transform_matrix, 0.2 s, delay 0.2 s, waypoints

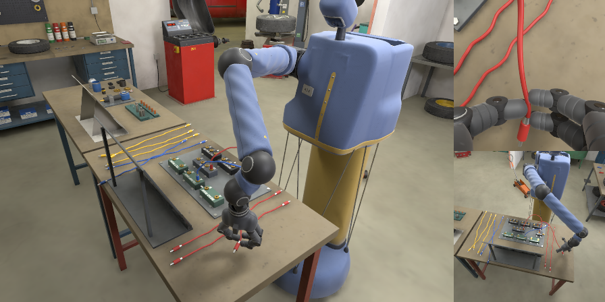R 777 237 49, -21 -15 -97, -56 83 0, 0, tips 0 -13 158, 15 7 160, -15 11 159. Base. Camera 1272 783 830, -53 -68 -51, -79 61 1
matrix: -0.797 -0.565 -0.213 0.777 -0.545 0.825 -0.149 0.237 0.259 -0.003 -0.966 0.049; gripper: 0.000; thumb: 0.000 -0.013 0.158; index: 0.015 0.007 0.160; middle: -0.015 0.011 0.159
base: 0.000 0.000 0.000

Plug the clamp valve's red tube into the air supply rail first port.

matrix: -0.856 -0.475 -0.204 0.768 -0.468 0.880 -0.081 0.216 0.218 0.026 -0.976 0.089; thumb: 0.000 -0.004 0.153; index: 0.015 -0.001 0.156; middle: -0.015 0.004 0.156
base: 0.000 0.000 -0.001
